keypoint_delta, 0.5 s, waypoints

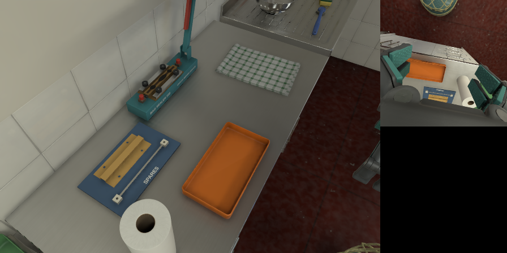R 309 392 247, 0 100 0, -60 0 -80, 112. Base. Camera 832, -1 78 62, 100 1 0

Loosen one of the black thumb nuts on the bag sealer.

R499500500 B579505571
